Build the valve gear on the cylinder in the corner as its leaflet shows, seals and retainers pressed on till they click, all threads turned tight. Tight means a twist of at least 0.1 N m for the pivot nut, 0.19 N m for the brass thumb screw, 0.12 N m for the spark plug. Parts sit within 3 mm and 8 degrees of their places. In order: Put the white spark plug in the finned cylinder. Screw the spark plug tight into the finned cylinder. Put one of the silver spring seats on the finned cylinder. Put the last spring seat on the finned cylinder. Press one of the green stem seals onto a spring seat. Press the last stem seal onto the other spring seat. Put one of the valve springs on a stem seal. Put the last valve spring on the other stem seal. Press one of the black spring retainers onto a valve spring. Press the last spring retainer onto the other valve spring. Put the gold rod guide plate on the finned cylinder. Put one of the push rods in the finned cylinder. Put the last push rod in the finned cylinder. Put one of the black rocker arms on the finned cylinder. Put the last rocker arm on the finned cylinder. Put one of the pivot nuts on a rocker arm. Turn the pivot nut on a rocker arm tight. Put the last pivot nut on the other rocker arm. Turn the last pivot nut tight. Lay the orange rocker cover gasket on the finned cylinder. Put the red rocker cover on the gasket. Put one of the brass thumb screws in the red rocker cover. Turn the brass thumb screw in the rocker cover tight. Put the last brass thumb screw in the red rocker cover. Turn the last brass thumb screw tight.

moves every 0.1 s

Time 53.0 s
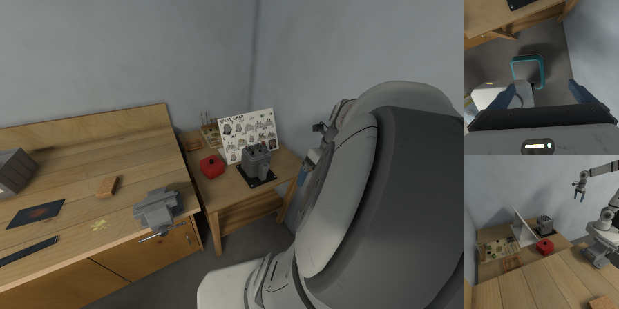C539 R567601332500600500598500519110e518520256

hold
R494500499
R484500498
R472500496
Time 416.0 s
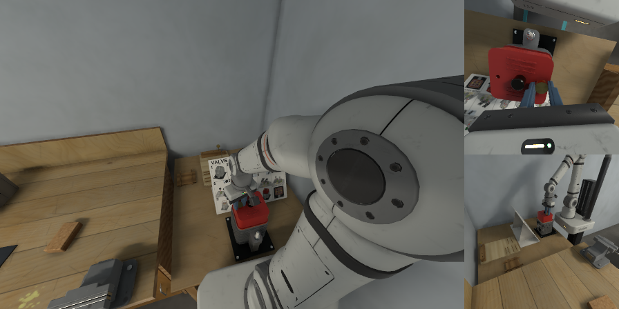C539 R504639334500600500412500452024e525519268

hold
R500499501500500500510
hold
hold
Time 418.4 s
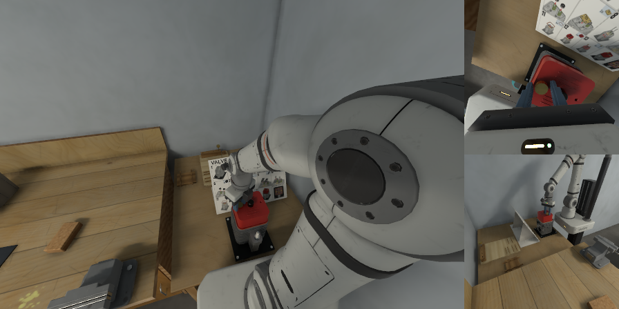C539 R504639334500600500564500576034e525519268

R500500500500444500500
R500500500501444500500
R500500500501443500500
R500500500500443500500
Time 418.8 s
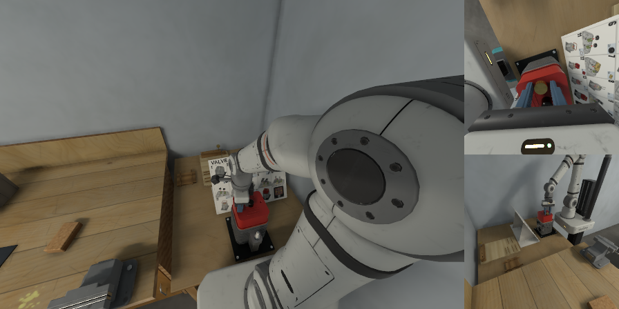C539 R504639334500600500488500599034e525519268

R500500500500444500500
R500500500500444500500
R500499500501443500500
R500499500501456500500
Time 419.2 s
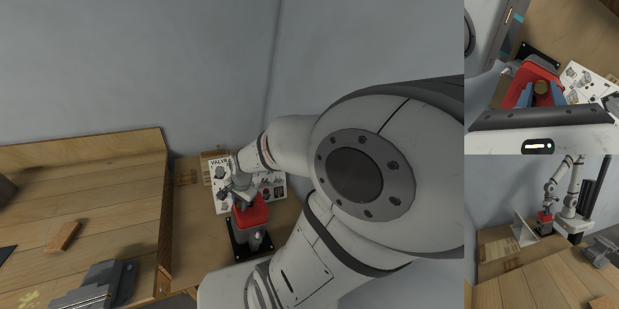C539 R504639334500600500419500558034e525519268

R500500500500478500500
hold
hold
R500500500500500500465
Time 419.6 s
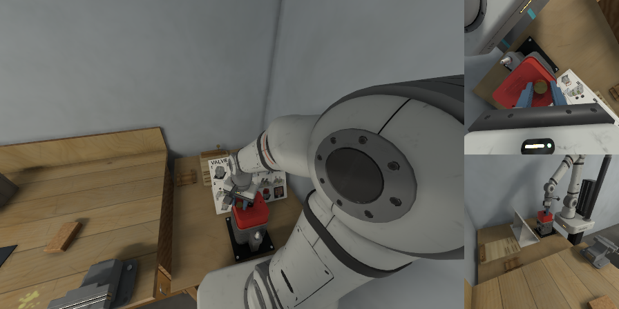C539 R504639334500600500409500541034e525519268

hold
hold
hold
hold
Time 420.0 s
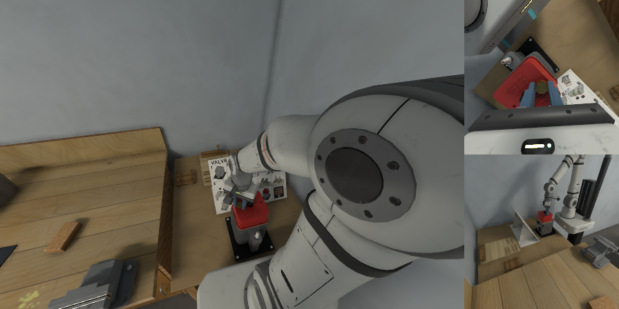C539 R504639334500600500409500541025e525519268

hold
R499499501500513500500
R499499501500535500500
R499499501500551500500
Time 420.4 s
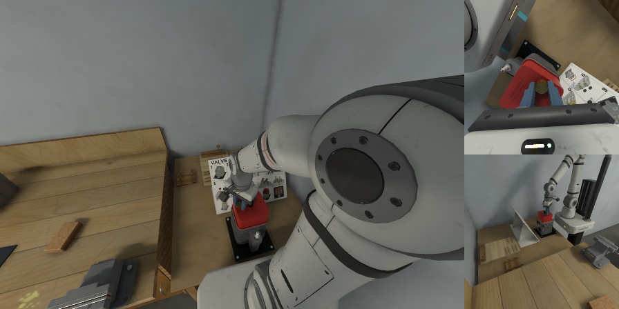C539 R504639334500600500426500567025e525519268

R499499501500556500500
R498499501500557500500
R498499501500557500500
R498499502500557500500
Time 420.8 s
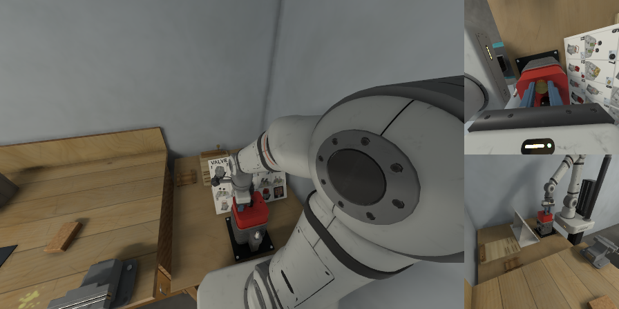C539 R504639334500600500499500600025e525519268

R498499502500557500500
R498499502500558501500
R498499502500558501500
R498499502500557501500
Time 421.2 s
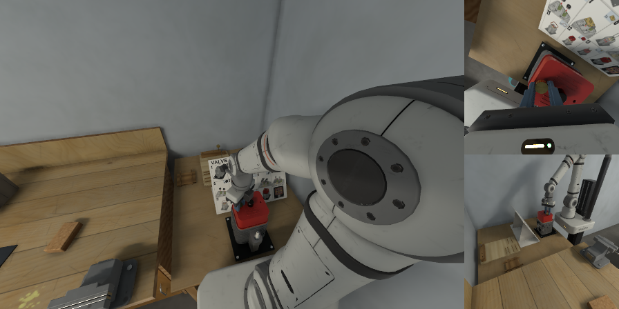C539 R504639334500600500573500569025e525519268

R498499503500557501500
R499499503500557501500
R499499503500557501500
R499499503500558501500
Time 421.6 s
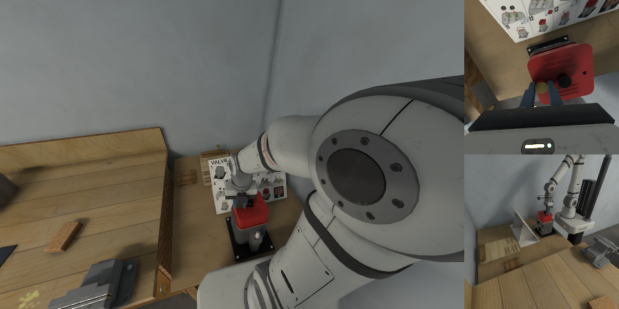C539 R504639334500600500600500494025e525519268

R499499503500558500500
R499499503500557500500
R500499503501557500500
R500499503501557500500
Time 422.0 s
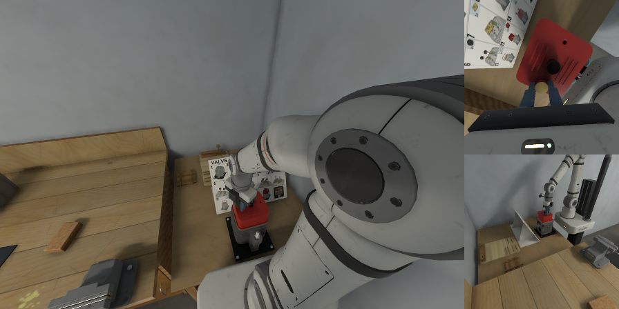C539 R504639334500600500563500422025e525519268

R500499503500557500500
R500499503500557500500
R500499502500558500500
R500499502500558500500
